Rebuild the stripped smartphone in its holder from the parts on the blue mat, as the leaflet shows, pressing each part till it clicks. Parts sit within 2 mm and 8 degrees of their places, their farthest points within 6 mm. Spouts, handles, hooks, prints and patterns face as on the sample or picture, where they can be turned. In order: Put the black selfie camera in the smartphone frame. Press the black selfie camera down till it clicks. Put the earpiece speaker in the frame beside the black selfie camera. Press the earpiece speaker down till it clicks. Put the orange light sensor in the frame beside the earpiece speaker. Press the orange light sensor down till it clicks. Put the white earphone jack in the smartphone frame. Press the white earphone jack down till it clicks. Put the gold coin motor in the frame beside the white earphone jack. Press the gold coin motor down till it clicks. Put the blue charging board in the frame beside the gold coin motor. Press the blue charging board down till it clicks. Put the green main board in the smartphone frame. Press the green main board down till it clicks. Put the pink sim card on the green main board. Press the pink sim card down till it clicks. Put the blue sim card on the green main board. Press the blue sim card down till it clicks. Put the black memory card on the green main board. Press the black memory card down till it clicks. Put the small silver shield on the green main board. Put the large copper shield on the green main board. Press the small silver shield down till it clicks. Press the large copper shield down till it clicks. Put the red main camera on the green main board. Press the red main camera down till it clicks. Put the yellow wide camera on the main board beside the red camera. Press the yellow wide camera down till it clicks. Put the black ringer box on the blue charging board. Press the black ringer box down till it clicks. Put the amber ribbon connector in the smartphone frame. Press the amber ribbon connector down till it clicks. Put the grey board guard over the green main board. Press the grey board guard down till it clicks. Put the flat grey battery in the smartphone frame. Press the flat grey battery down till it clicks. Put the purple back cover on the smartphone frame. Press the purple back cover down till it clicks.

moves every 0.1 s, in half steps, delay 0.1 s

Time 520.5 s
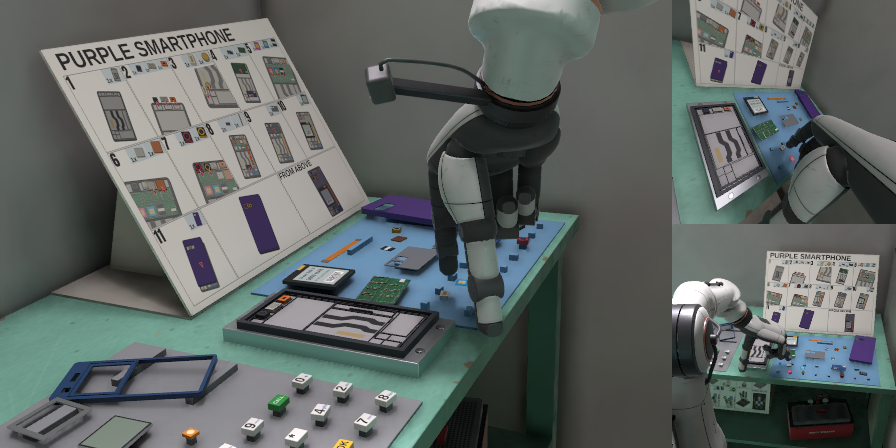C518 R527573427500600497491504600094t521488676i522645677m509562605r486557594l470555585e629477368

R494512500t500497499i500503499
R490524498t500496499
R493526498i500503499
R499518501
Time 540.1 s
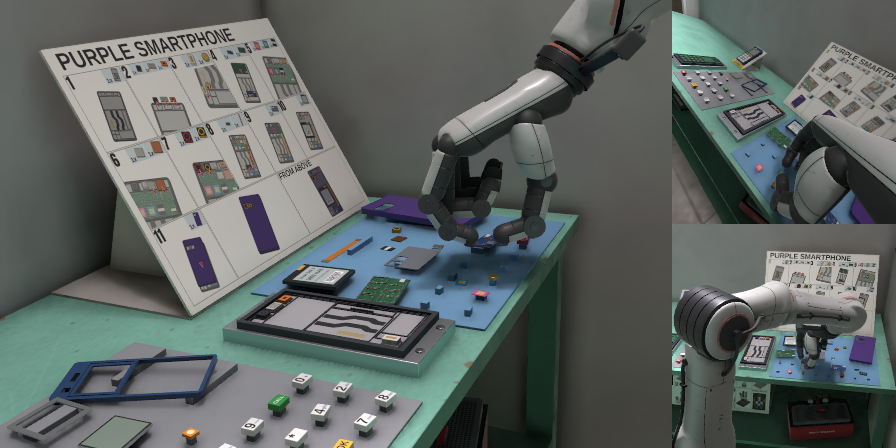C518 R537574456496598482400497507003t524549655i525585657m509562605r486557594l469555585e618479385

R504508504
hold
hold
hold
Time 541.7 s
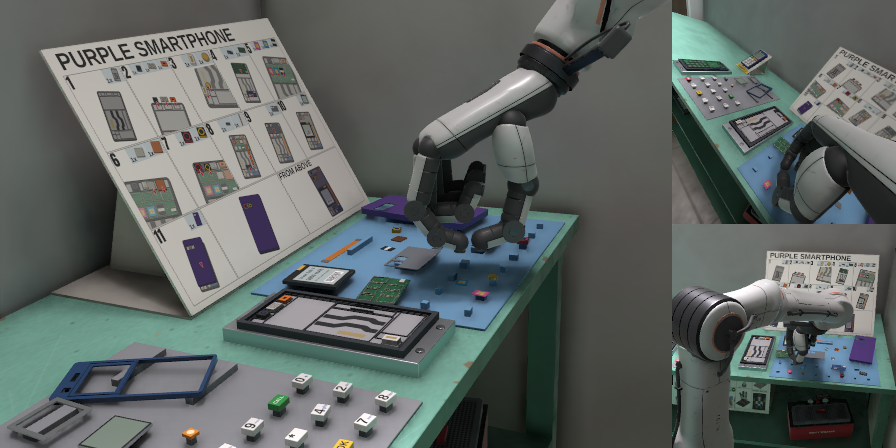C518 R527573444497598482400498506000t525556655i526577657m509562605r486557594l469555585e619478378

R445498417t500501499i500497499
R448500422t501508496i502491495m500500497r500500497l501501497
R452502427t500505497i501494496m500499495r500500496l502501496
R462504443t500502499i500497499r500500496
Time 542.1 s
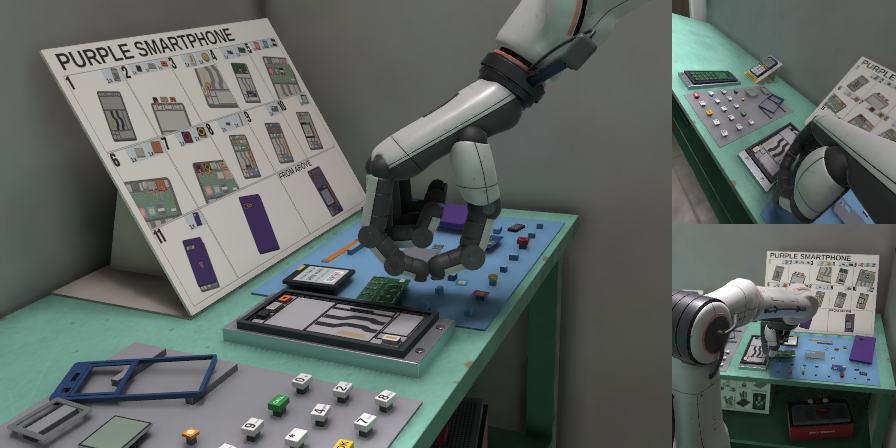C518 R515573426498598482400499506000t525558654i527574657m509562603r486557592l470556583e621477373

R470508454i500499499m500500495r500500496l501501496
R482512470t500501499m500500496r500500496
R492510486r500501496l500501497
R497504497m500501498
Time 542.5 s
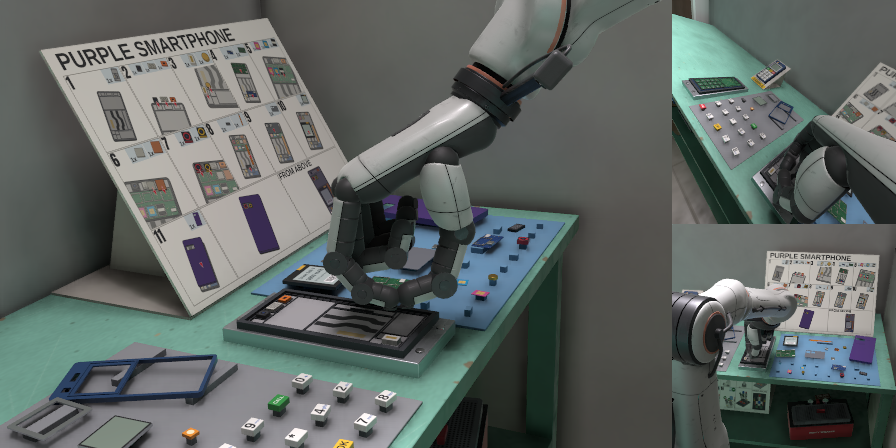C518 R509575417497598482400498506000t524557654i526575657m510562597r486557587l470557579e621477373

Rl500500499
Rm499500500
hold
Rl500500501
hold
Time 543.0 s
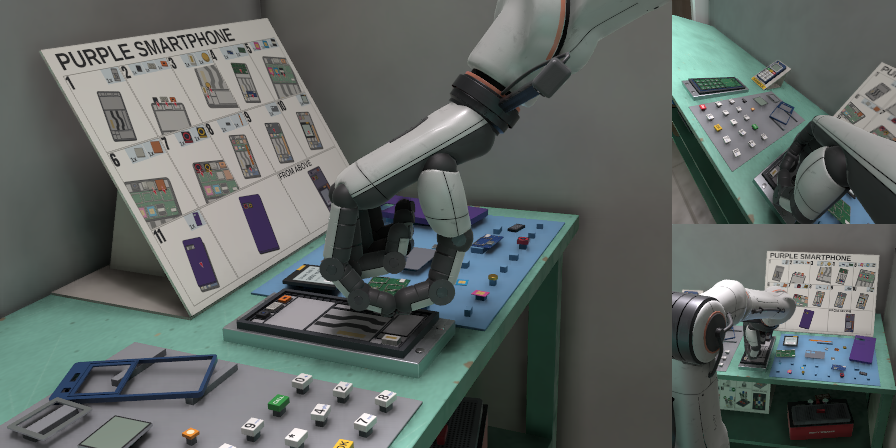C518 R509575417497598482400498506000t524557654i527575656m509562597r486558586l469557578e621477373

hold
R500502494
R497506489
R496514487i501499499
R497518491
R500514497t500501499
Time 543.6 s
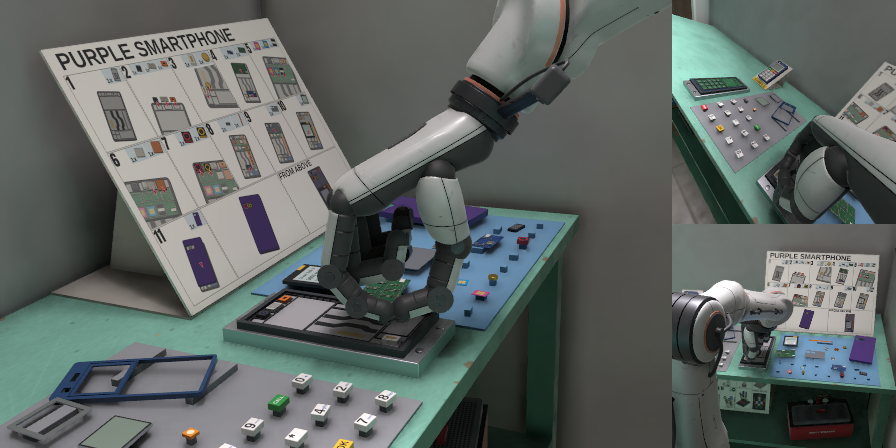C518 R508578415497598482400498506000t524557654i527575656m509562597r486558586l469557578e620477373

R500508500
R500506500
R500508500m501500500
R503510500
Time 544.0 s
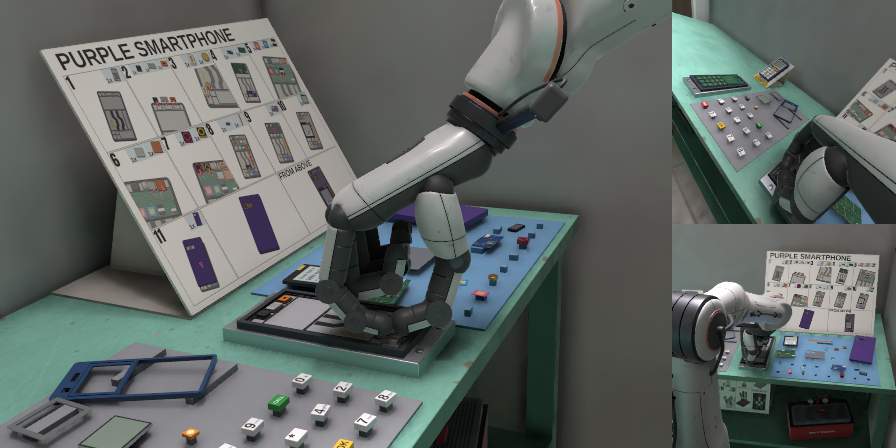C518 R508580415497598482400498506000t524557654i527575656m509562597r486558586l469557578e620477374

R503516500t501505498i501495498m500500501r500500501
R503526500t502513494i502487493m500501500r500501500
R503534500t503520490i503481489m500501498r499501498l501501498
R504534499t503520490i502481489m500500496r499501496l501501497
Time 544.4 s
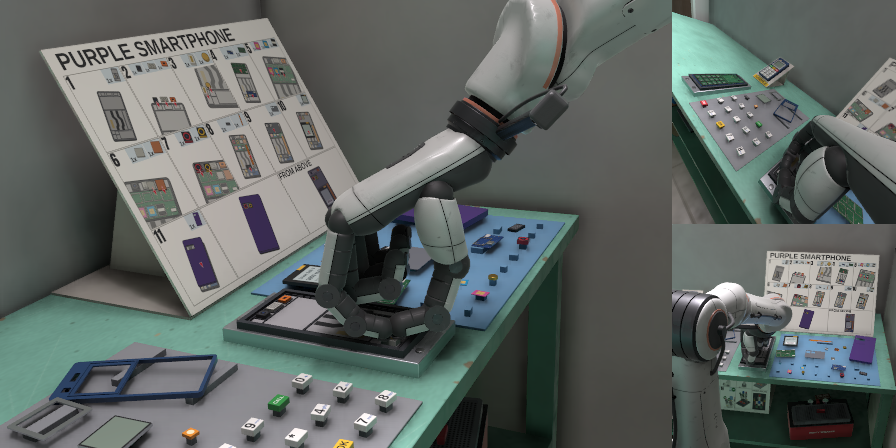C518 R508581415496598482400497506000t525558652i529574654m509562597r486558586l469557578e619477374

R504532496t503521491i501481490m500500496
Rm500500496r500501496l500501497
Rt501496504i499502504m499499512r500498511l500497509
R504528499t501499504i499501504
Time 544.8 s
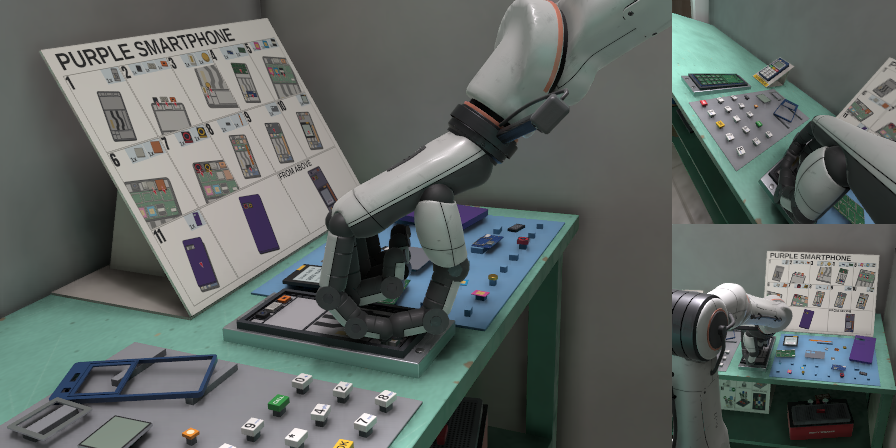C518 R507581415495598482400496506000t523559651i528572653m509563592r486559582l469558575e619477374

R504510499l501498509
R507490502t501494503i498510503m500501503
R517468520t501492502i497515502
R529450542i498511500
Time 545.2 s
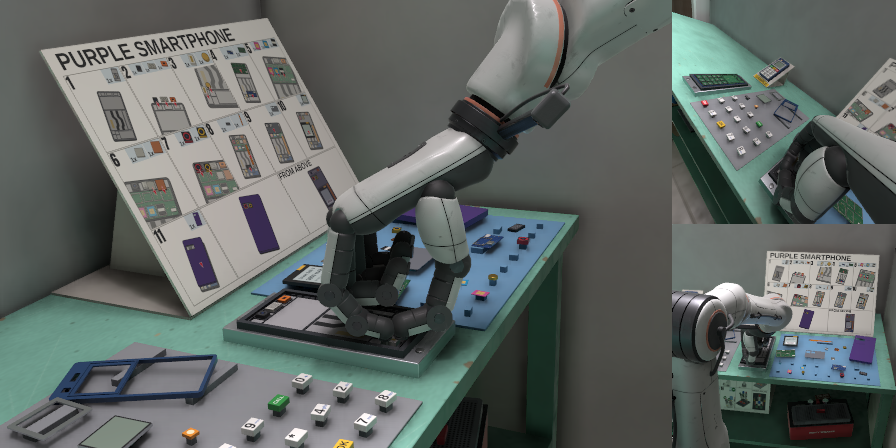C518 R509580415496598482400497506000t524554654i526578656m509562605r486557594l470555585e621477373

R544460560t500496500i499504500
R555480575i500499500
R556494579
R555498580
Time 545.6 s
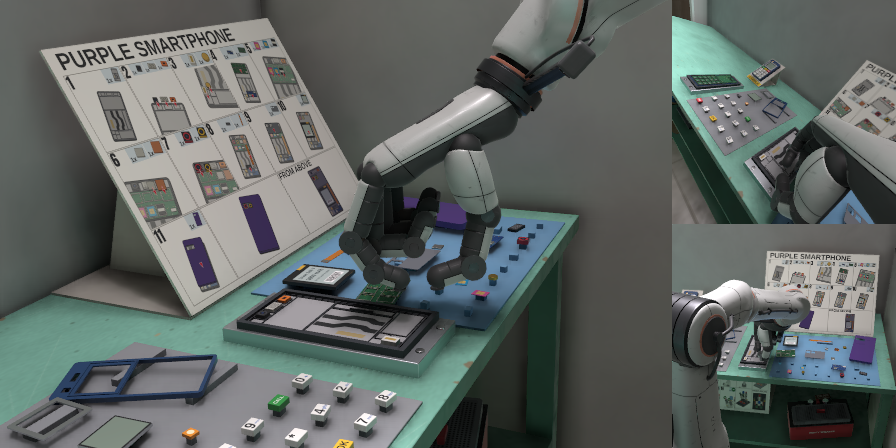C518 R517573427496598482400497506003t524549654i525585657m509562605r486557594l470556585e622477373

R556500579
R558500581
R552502572
R547504566
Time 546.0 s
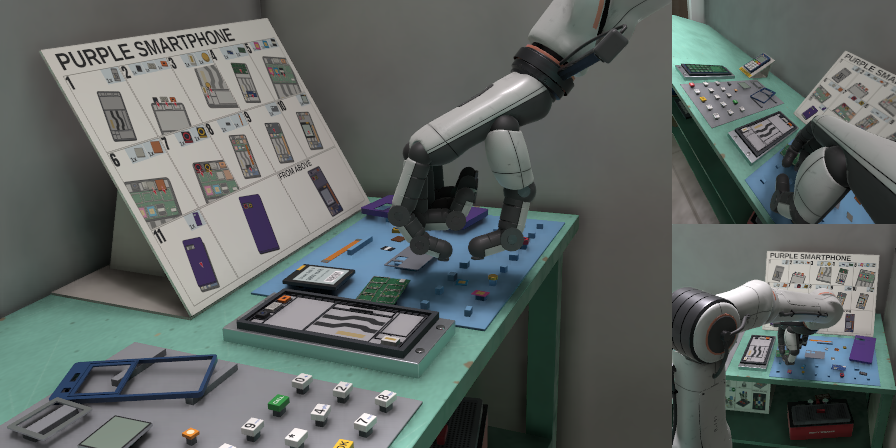C518 R530573447496598482400497506003t524549654i525585657m509562605r486557594l470556585e619478380

R537508553
R529512539
R518512524
R508512512
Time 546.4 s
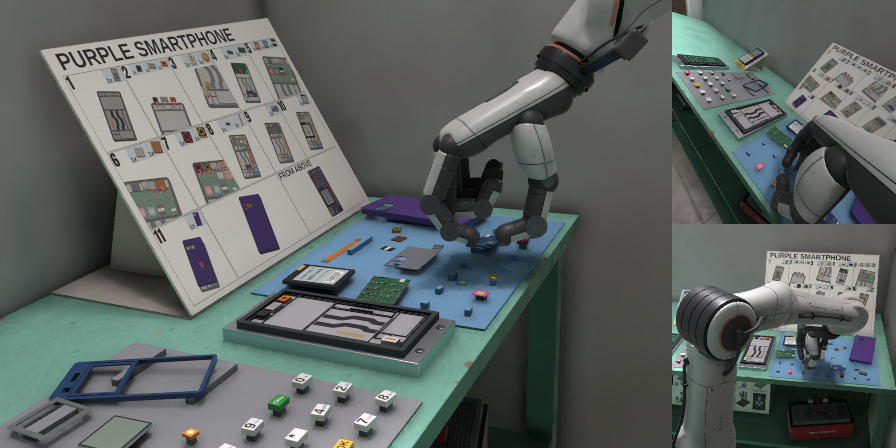C518 R537574456496598481400497506003t524549654i525585657m509562605r486557594l470556585e618479385

hold
R503502500i501500500
hold
hold
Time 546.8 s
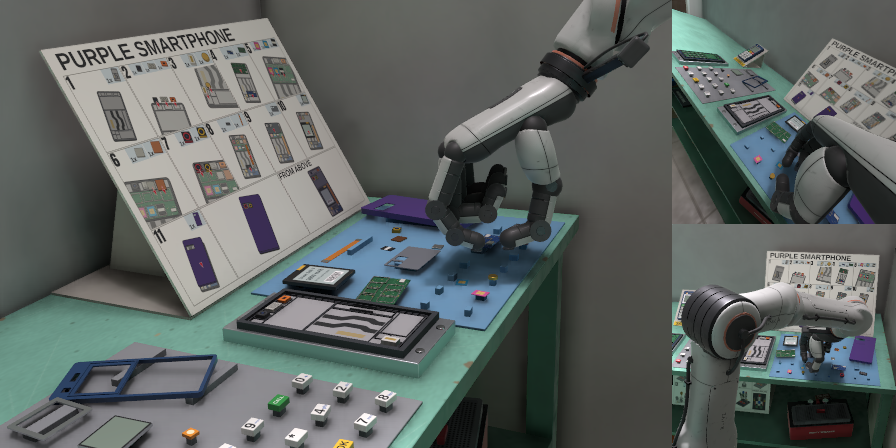C518 R538576458497598482400498506003t524549654i526585657m509562605r486557594l470556585e617479386

Ri499499499
hold
Ri499500500
hold
R500500497
R499504493
R499512487
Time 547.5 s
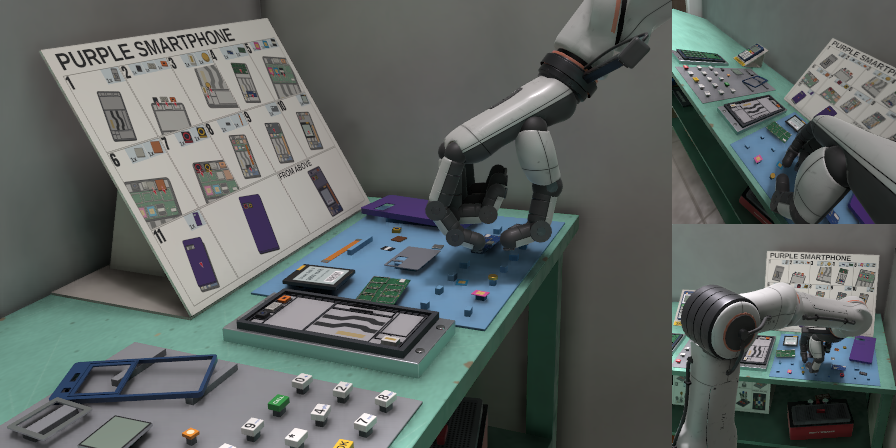C518 R538576458497598482400498506003t524549654i525585657m509562605r486557594l470556585e617479386

R500520486
R500522489
R499520493i501500500
R500514497
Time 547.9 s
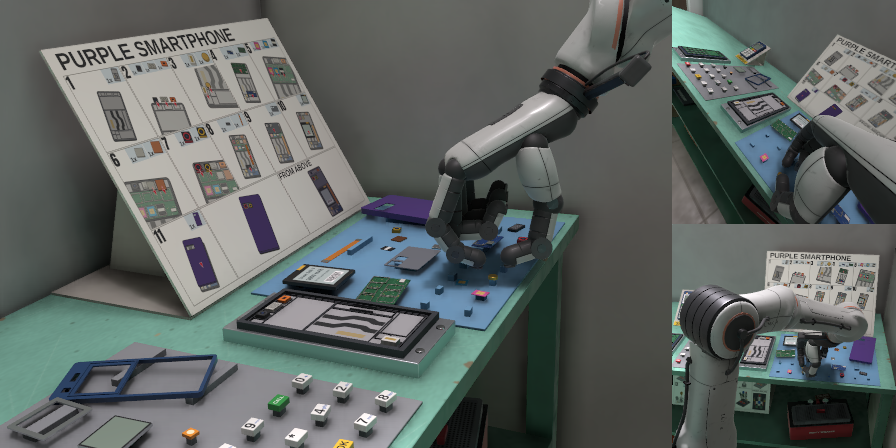C518 R538581455497598482400498506003t524549654i525585657m509562605r486557594l470556585e617479386

R500512500
R500508500i499499500
R501504499
R501500499
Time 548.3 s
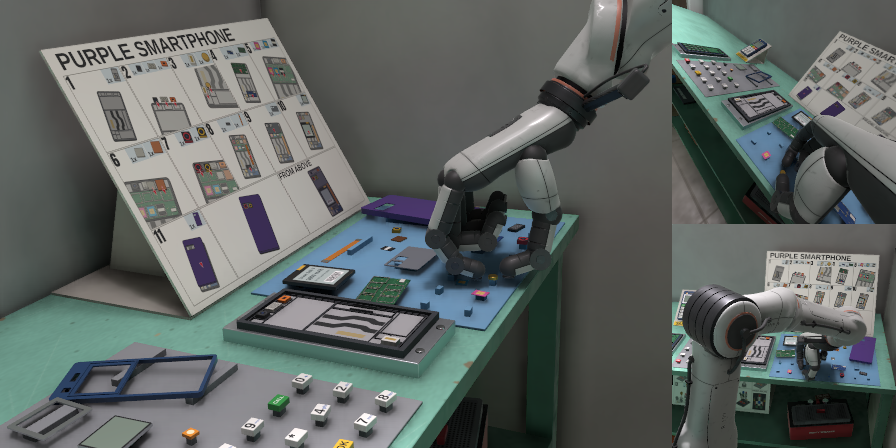C518 R538583455497598482400498506003t524549654i525585657m509562605r486557594l470556585e617479387

hold
hold
Rt500505500i501494500
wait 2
Rt500503500i500494499
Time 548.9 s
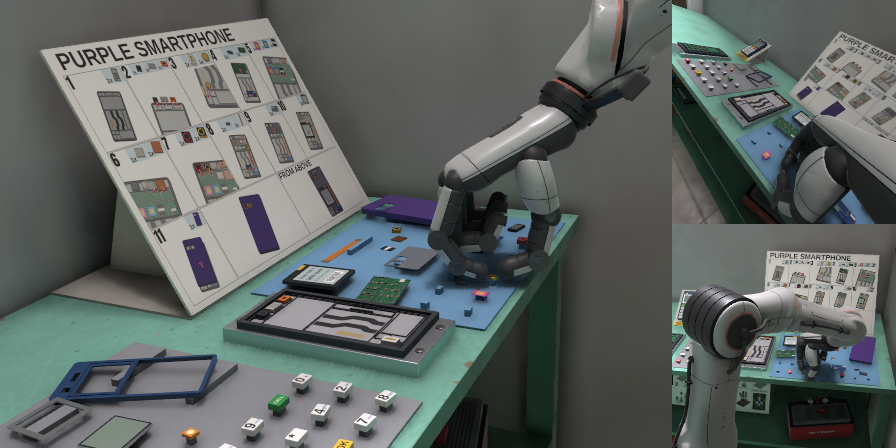C518 R538583455497598482400498506000t524552654i526581657m509562605r486557594l470556585e617479387

Rt500503500
Rt500498500i500499499
Rt501501498i501498498m500500499r500500498l500500498
Rm500500496r500500496l501500496
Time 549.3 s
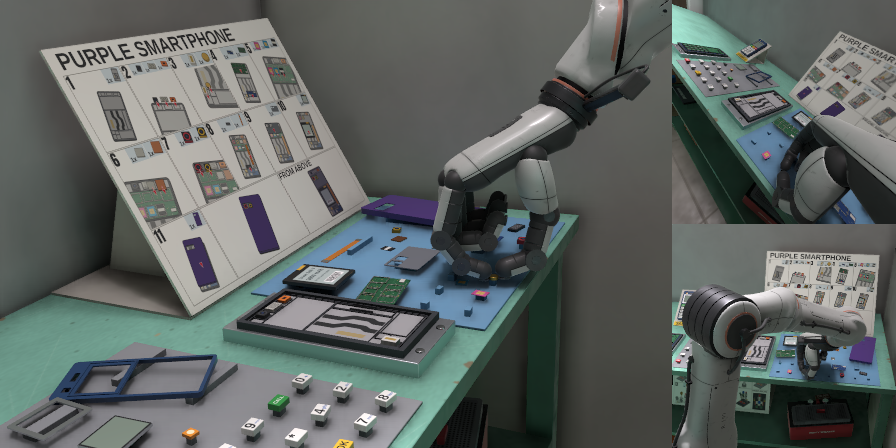C518 R538583455497598482400498506000t524553655i526578657m509561605r486557594l470556585e617479387

Rt500503499i500497499m500500495r500500496
Rt500502499m500500495r500500496l501501496
Rm500500496r500501496
Rm500501497l500501497
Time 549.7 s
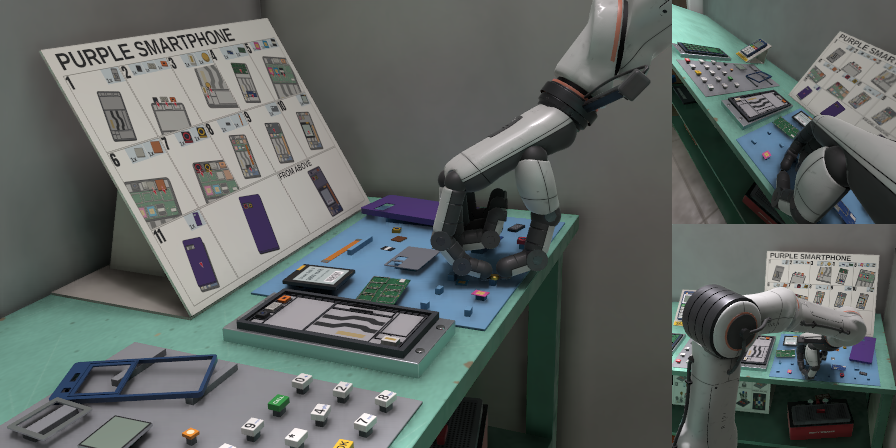C518 R538583455497598482400498506000t524553654i526578657m509562599r486557589l470556580e617479387

Rr500502498
R501494499
R500488500
R496474496
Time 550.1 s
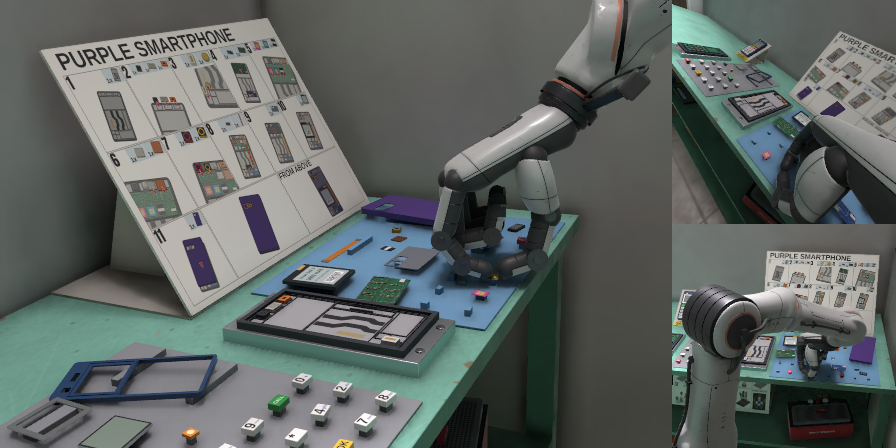C518 R538583455497598482400498506000t524552654i526577657m509563597r486558586l470557578e617479387

R489458488
R475454474
R457462450500498500500
R442476431
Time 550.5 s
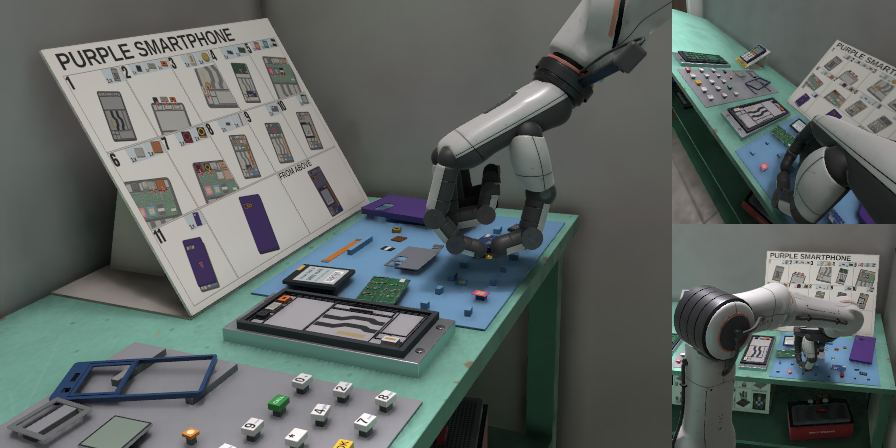C518 R535576452496598482400498506000t524552654i526577657m509563597r486559586l470557578e618478383

R439488425
R438496424
R437498422499498501500
R441502427
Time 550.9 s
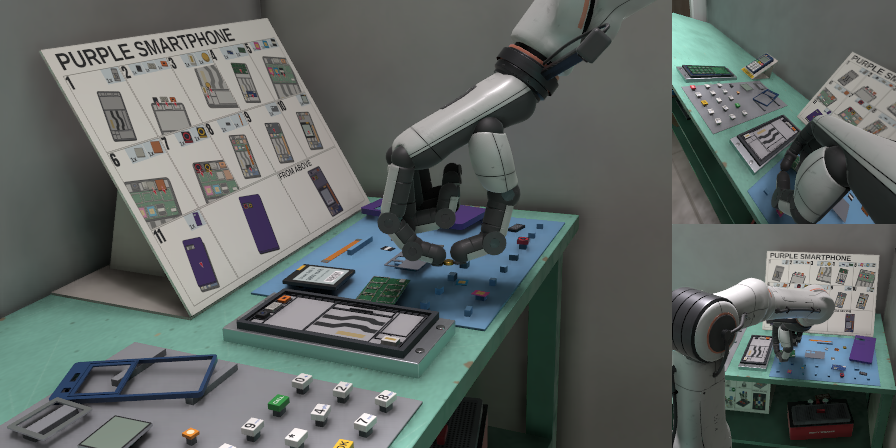C518 R520572435498598482400499505000t524552654i526577657m509563597r486559586l470557578e619477376

R445506431r500500499
R453510442500500503500t500503499m500500499
R464516457
R478520471
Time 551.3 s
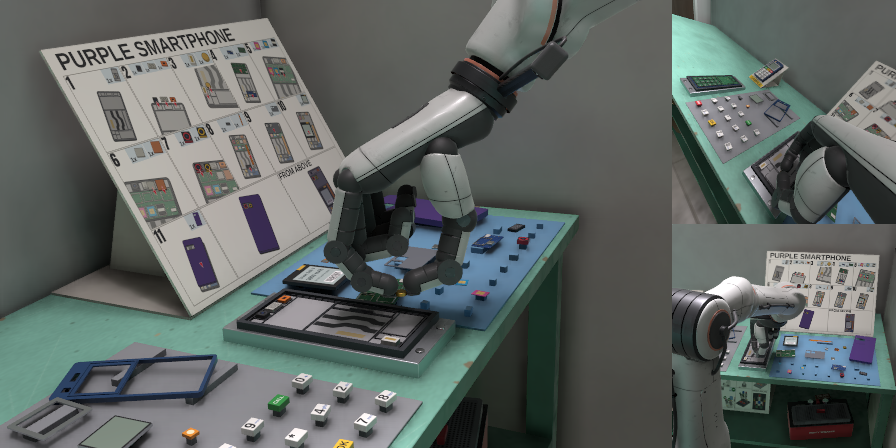C518 R508574421498598482400499504000t524552654i526577657m509563597r486559586l470557578e618477375

R490518487
R497512497
hold
hold
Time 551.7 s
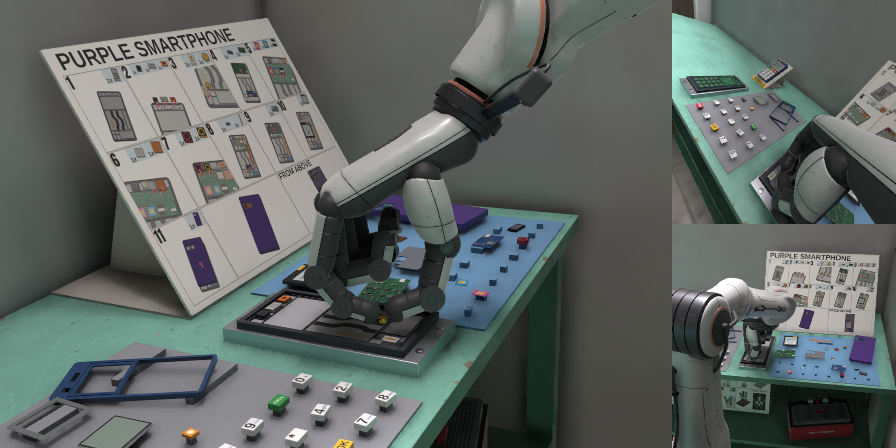C518 R506578418497598482400498504000t524553655i526577657m509563596r486558586l470557578e617478376

hold
hold
hold
R503506500
R503512500
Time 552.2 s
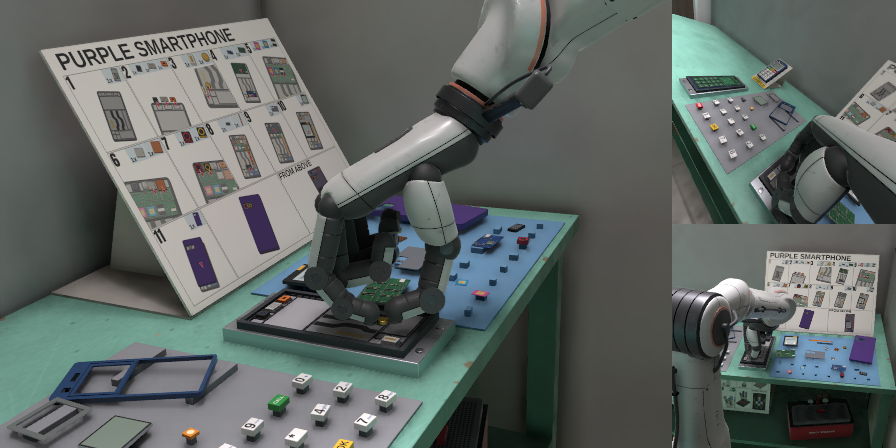C518 R506578418497598482400498504000t524553655i526577657m509563596r486558586l470557578e617478376

R503514500
R501512501
hold
R501500499
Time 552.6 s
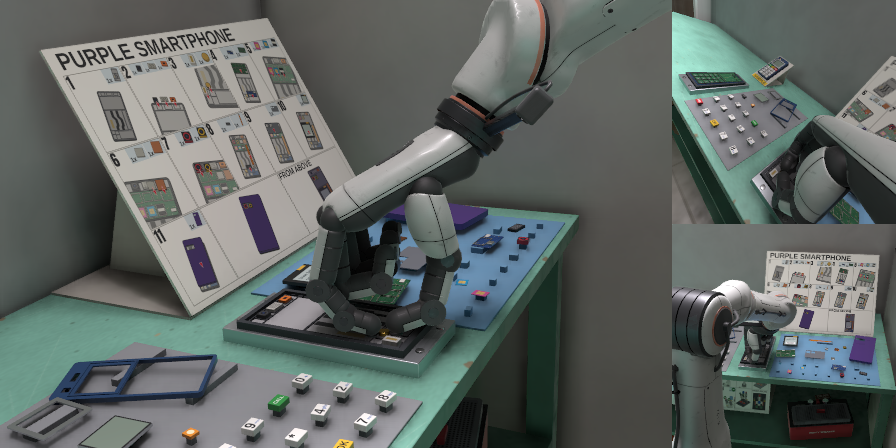C518 R506581418497598481400498504000t524553655i526578657m509563596r486558586l470557578e616478376

hold
Rt500502500
Rt500501500i500499500
Rt500499500i500501500
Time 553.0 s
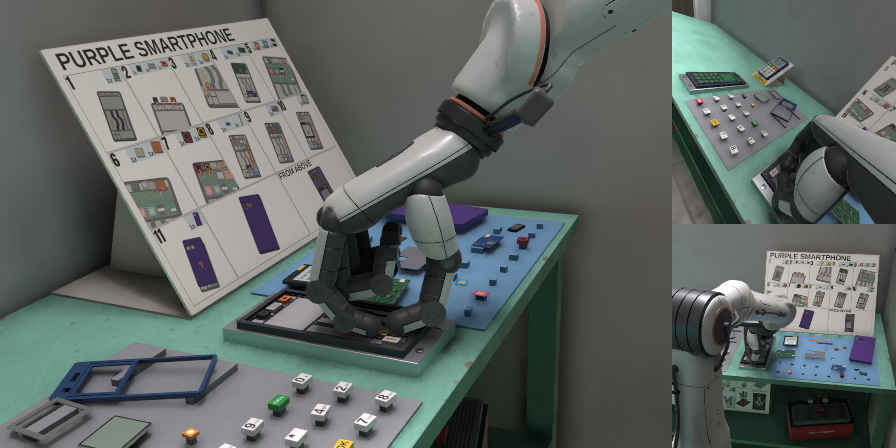C518 R506581418497598482400498504000t524553655i526578657m509563596r486558586l470557578e616478376

Rt500498500i500502500
Rt500497500i500503500
Rt500496500i499505500m500500503r500499502l500499502
hold
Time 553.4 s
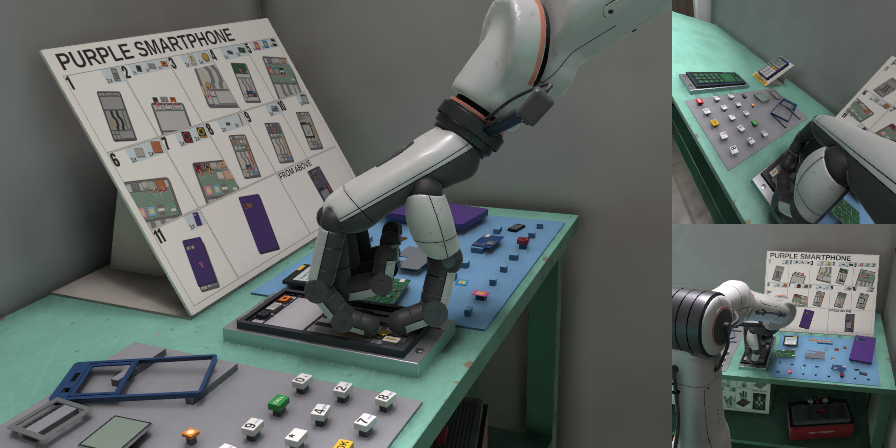C518 R506581418497598482400498504000t524551655i526580657m509563596r486558586l470557578e616478376

Rt500499500m500500503r500500503l500500502
Rt501501500m500500503r500500503l501500502
Rm500499505r500500503l501500502
Rr500500503l500500502
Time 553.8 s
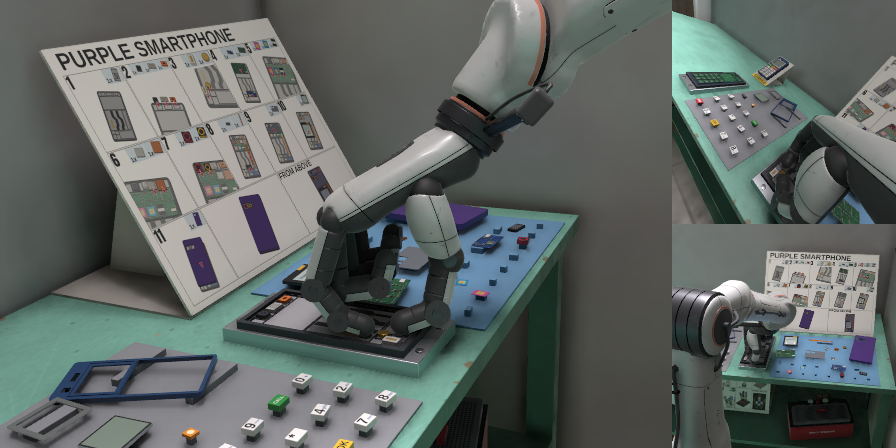C518 R506581418497598482400498504002t524549655i525583657m509562600r486558589l469556581e616478376

Rm500500503r500500503l500500503
Rm500500502
Rr500499502
R501494501l501500501
R501486501t500503500i501497500
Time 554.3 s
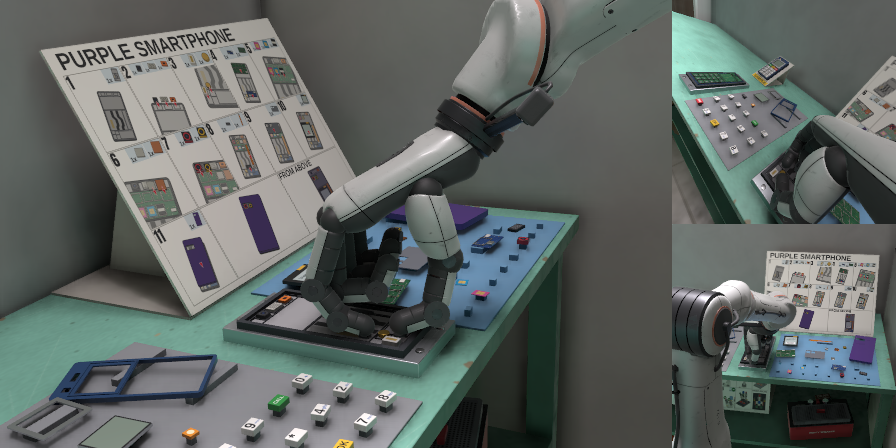C518 R506581418497598482400498504002t525550655i525584657m509561605r486557593l469556584e616478376

R504476504t500505500i501494500
R507472510
R507482513t499504500i500494500
R507494513t499504500i500495500
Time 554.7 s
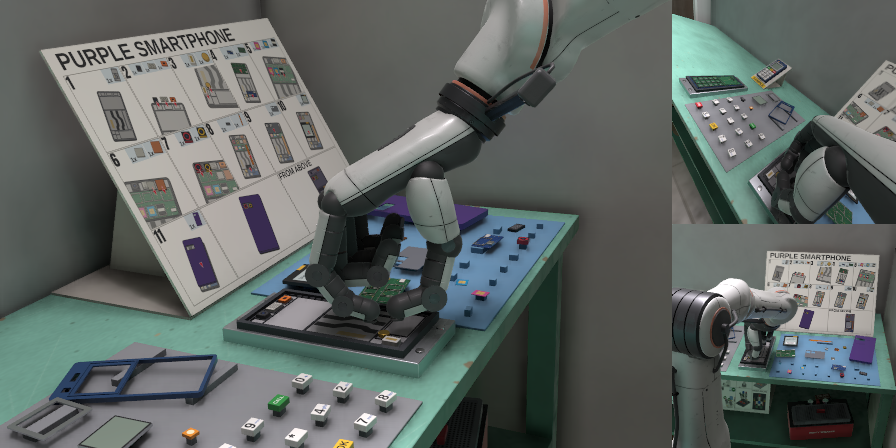C518 R507576419497598482400498504000t525554655i526578657m509561605r486557594l470556584e618477376

Rt500503500
Rt500504500
Rt501505497i501494496m499501499r499500499l500500499
Rt501507496i502491495m500499495r500500496l500500496
R501498501t501502498i501496498m500500495l501501496
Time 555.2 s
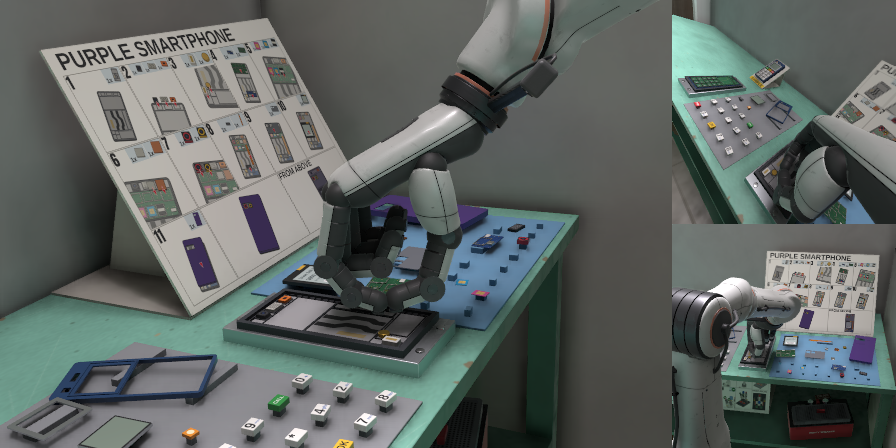C518 R507576421497598482400498504000t524558655i526575658m509561605r486557594l470556584e618478376

Rm500500495r500500496l501501496
Rt500501499i500498499m500500496r500500496l501501497
Ri500499499m500501496r500501496l500501497
R500502497l500500498
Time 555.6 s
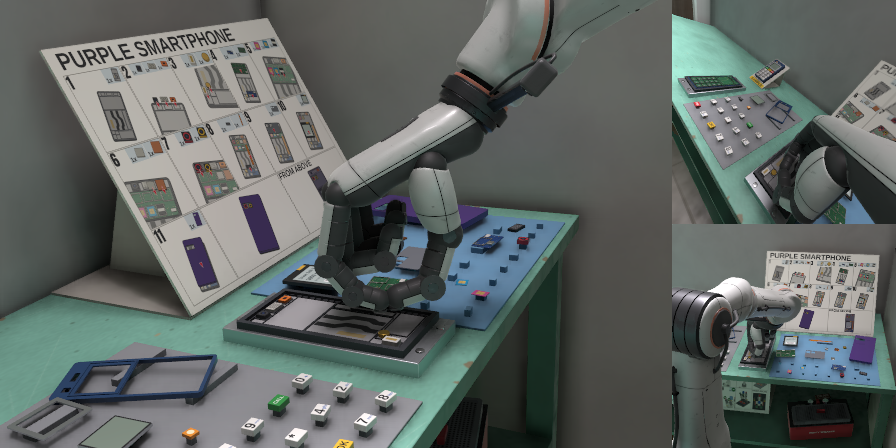C518 R507576421497598482400498504000t524557654i527574657m509561598r486557588l470557579e618478376

R499510490m500501499r499502499
R496520484
R496518487
R499510496t500501499
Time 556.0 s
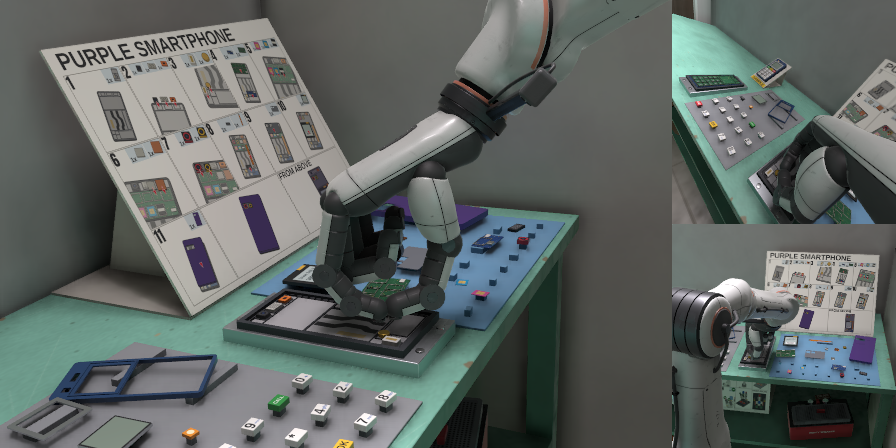C518 R507579419497598482400498504000t524557654i527574657m509562596r486558586l470557577e617478376

R500506500
R501508501l501500501
R503510500m500500501
R503514500t501505498i501495498
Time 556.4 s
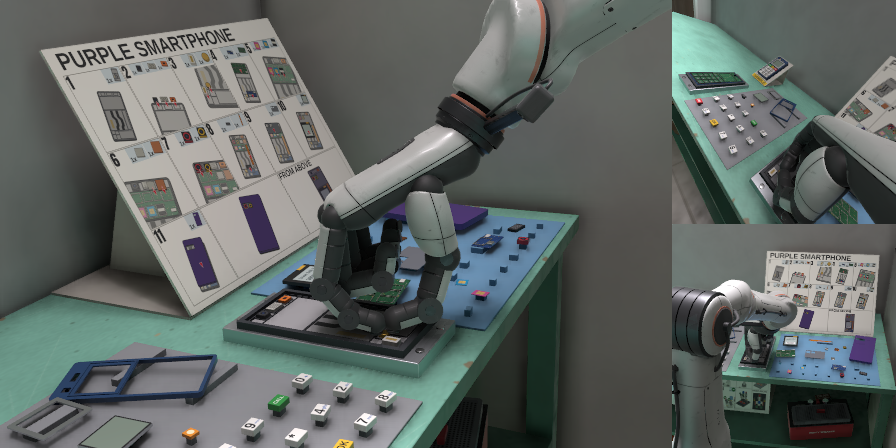C518 R506581419497598482400498504000t524556654i527574656m509562596r486559586l470557578e616478377

R503524500t502513494i502488493
R504530499t504520490i504481489m500500498r500501498l500500498
R504530499t504521490i504481489m500500496r500501496l500501497
Ri504481490m500500496l500501497
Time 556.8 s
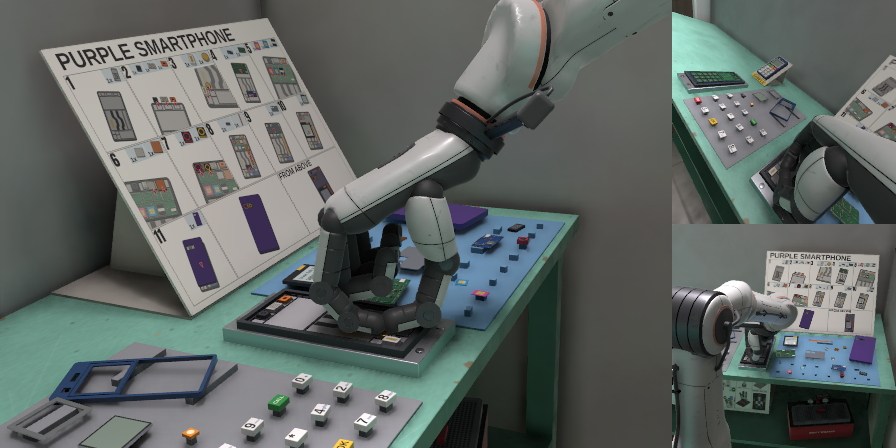C518 R506582419496598482400497505000t524557652i527573654m509562596r486559586l470557578e616478377

Rm500500496r500501496l500501497
Rm500501497r500501497l500501497
R506524497m500501497
R504508496r499501498
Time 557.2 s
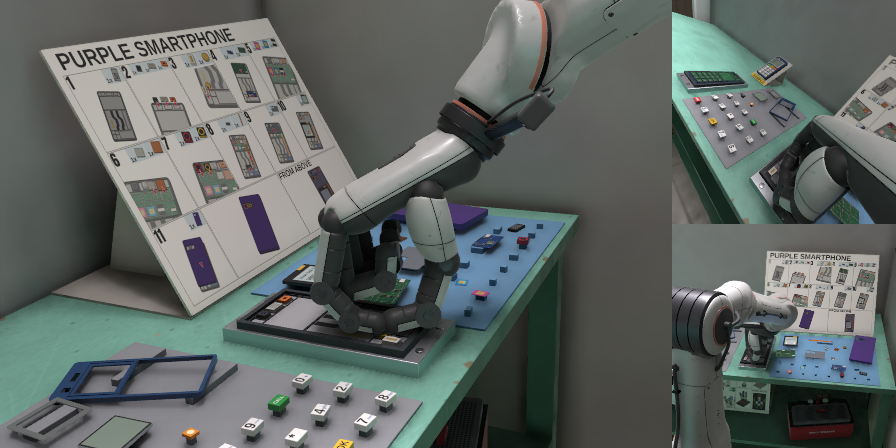C518 R506582419496598482400497505000t524557652i527572653m510563591r486560581l469559573e616478377

R506486497
R513454507501500499500
R521428525503500500500t504521489m500501499
R540436548504498499500
